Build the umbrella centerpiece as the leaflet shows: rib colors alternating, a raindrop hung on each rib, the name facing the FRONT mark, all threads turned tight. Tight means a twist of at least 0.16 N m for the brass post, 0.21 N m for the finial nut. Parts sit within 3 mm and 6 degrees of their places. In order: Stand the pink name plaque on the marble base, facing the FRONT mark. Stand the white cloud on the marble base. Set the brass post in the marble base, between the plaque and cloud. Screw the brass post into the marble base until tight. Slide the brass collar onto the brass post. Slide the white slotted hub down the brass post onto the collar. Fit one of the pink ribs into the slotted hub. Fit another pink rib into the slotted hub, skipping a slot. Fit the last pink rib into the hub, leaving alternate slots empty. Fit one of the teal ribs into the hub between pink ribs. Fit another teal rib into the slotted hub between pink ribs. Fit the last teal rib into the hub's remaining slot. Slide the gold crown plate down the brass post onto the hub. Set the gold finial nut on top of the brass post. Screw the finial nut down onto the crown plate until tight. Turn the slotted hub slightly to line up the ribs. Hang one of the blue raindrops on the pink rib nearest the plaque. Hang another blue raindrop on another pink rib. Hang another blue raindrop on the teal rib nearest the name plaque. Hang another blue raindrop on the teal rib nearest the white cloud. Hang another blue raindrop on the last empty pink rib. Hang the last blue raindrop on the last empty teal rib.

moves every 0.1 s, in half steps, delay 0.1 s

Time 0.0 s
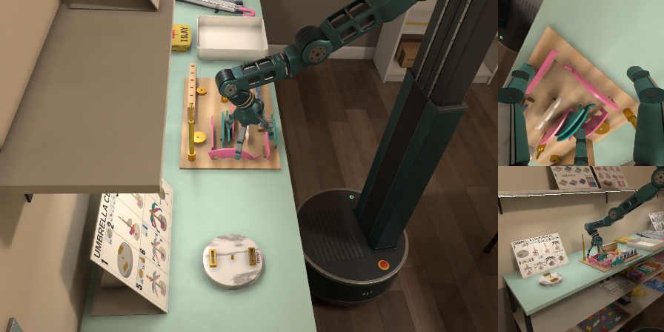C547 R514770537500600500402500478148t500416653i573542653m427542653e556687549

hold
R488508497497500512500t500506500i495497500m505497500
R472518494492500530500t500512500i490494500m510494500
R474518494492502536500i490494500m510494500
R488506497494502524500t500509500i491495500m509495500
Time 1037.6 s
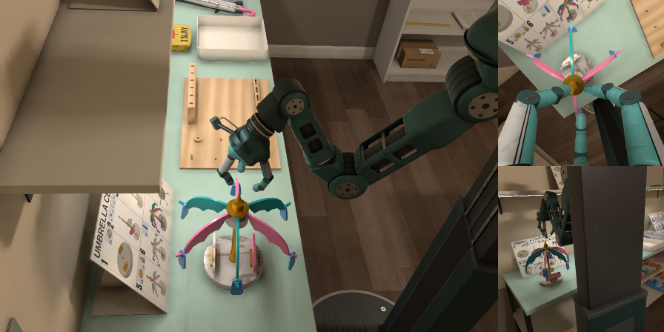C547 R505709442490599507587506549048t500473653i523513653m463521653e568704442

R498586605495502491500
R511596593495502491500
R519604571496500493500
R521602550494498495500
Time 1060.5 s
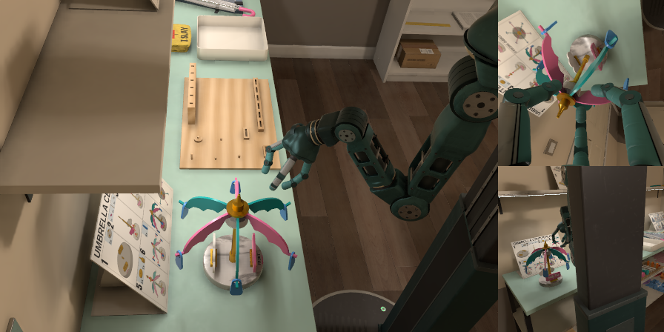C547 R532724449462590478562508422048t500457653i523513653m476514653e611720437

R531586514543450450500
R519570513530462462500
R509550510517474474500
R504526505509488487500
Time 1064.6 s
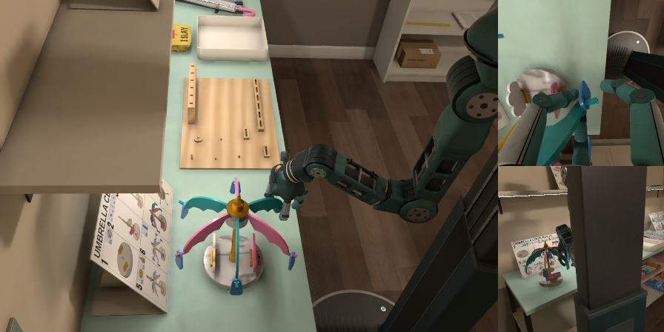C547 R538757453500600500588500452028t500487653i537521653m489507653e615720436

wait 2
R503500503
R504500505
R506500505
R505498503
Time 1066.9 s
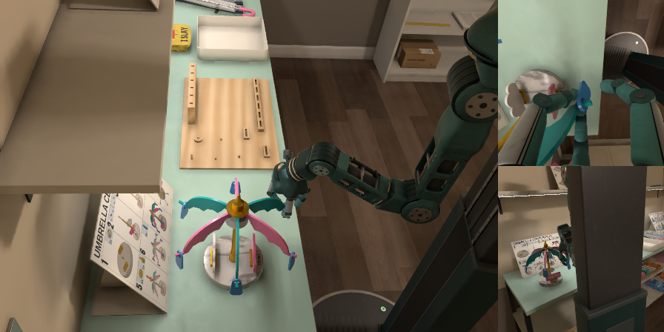C547 R539756455500600500588500452027t500488653i537521653m490506653e616720436

R495500497
hold
hold
hold
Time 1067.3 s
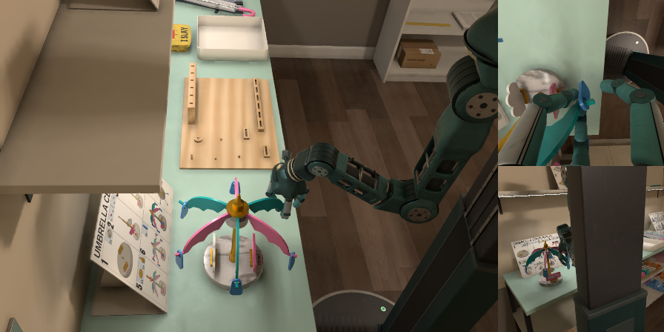C547 R539756454500600500588500452027t500488653i537521653m490506653e616720436

R500500500t500488499m492505499
hold
Rt500487500m492505500
Rm491505501
hold
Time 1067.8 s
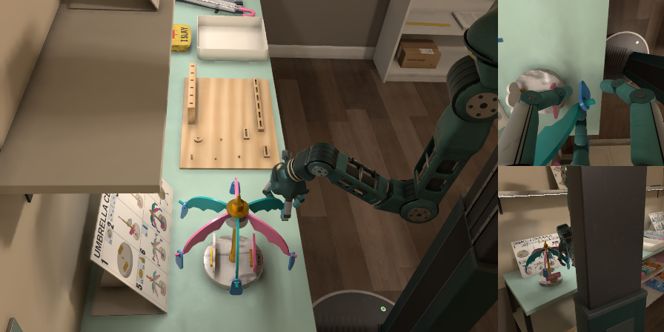C547 R539756454500600500588500452042t500475652i537521653m482510652e616720436

hold
hold
hold
hold
R500486500
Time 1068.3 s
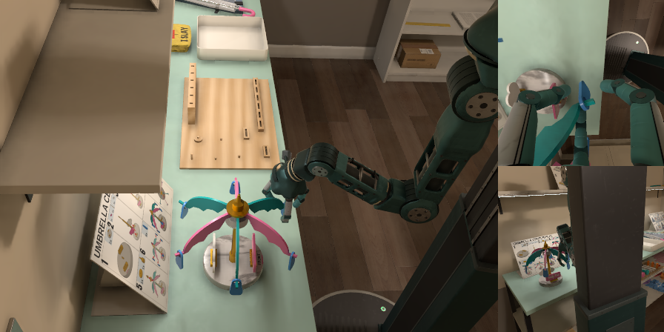C547 R539756454500600500588500452047t500473653i537521653m477514653e616720436

R500468500
R498444501
R498424501501500502500
R493404504503500510500
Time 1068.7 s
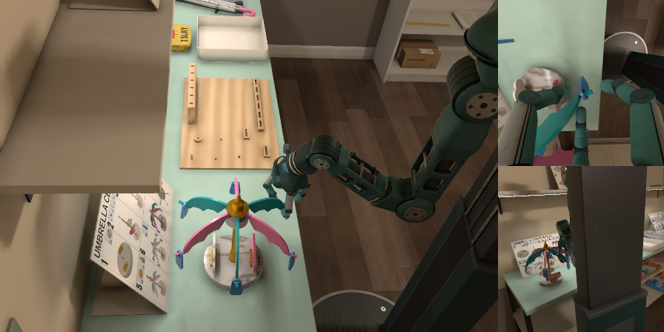C547 R539748454500600500588500452047t500473653i537521653m477514653e613720436

R483390507505500517500
R460388512506502527500
R436394515506502536500
R412410512505502536500
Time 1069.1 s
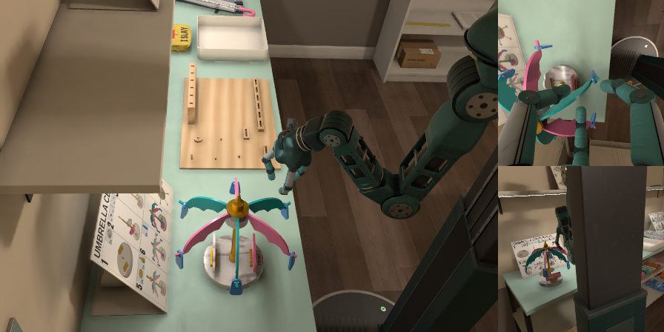C547 R533726456485599503586515452047t500473653i537521653m477514653e604719438

R393426507503500532500
R378448503501500525500
R371466501499500519500
R367484496
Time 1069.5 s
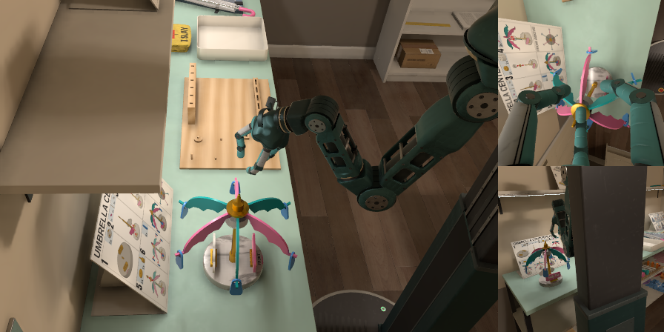C547 R510712457465593505581533452047t500473653i537521653m477514653e589715440

R366500492499498504500
R367520487499498496500
R375540485497498490500
R397572483496498478500
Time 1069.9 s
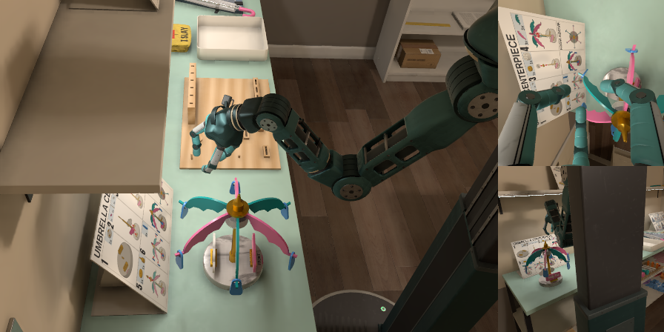C547 R483713456465594504582532452047t500473653i537521653m477514653e572707440

R428600482497498470500
R468614484497498463500
R500610487497498461500
R517584493497498470500
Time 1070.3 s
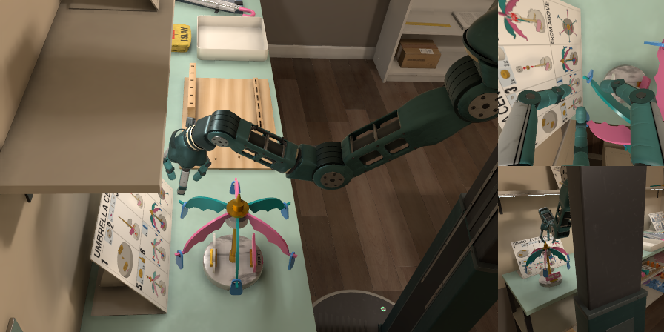C547 R471733452487599501587512453047t500473653i537521653m477514653e558696439

R517552495498498480500
R512524497499500490500
R504508499
hold
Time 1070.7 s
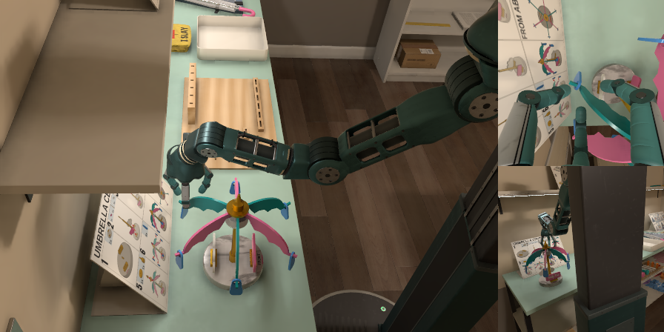C547 R474742451500600500588500453047t500473653i537521653m477514653e555693439

hold
Rt500489500i490494500
Rt500485500i488493500
Ri488493500
hold
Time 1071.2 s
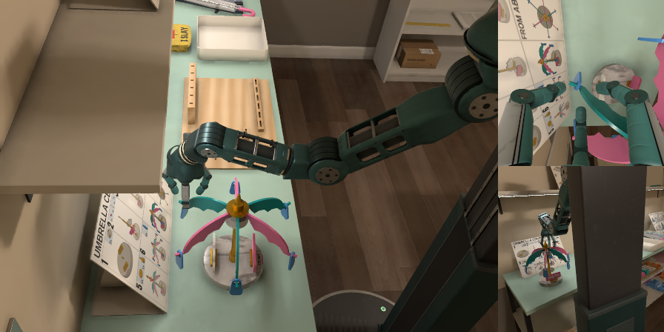C547 R474742451500600500588500453048t500462653i528516653m477514653e555693439

hold
hold
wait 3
R498508499
R498516499
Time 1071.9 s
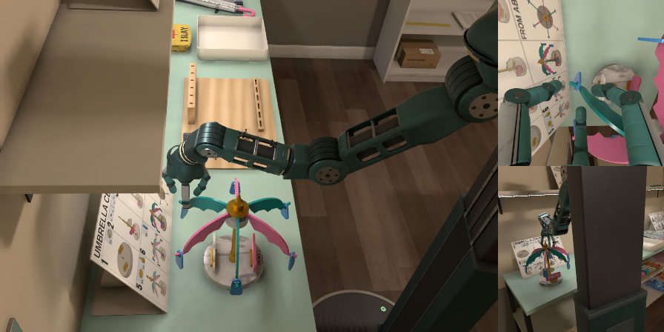C547 R474743451500600500588500453047t500458653i524514653m477514653e555693439

R498520499
R498522501
R500528500
R500534500
